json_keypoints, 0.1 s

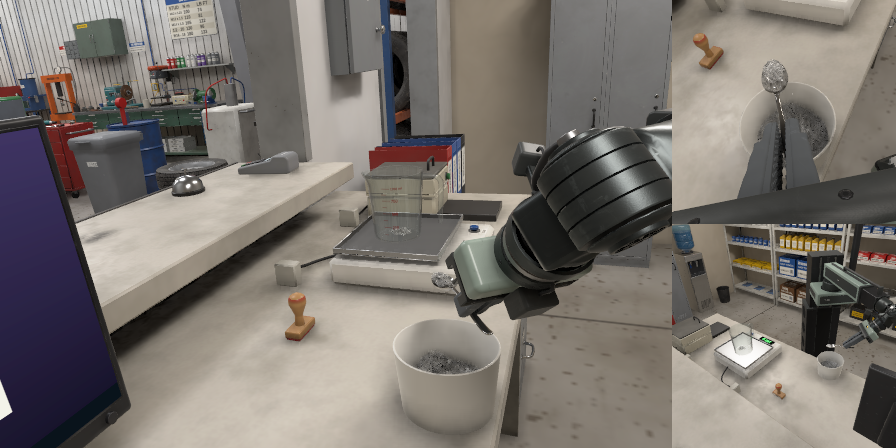R 633 -111 181, -11 -74 -67, -99 15 0, 6. Camera 939 319 450, -32 -90 -30, -93 36 -9
{"arm": {"points": [646.5, -22.6, 261.3, 646.2, -112.9, 181.1, 620.1, -109.0, 181.2]}}

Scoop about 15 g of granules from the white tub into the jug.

{"arm": {"points": [646.7, -22.5, 260.4, 643.0, -112.4, 180.3, 623.2, -109.4, 180.4]}}
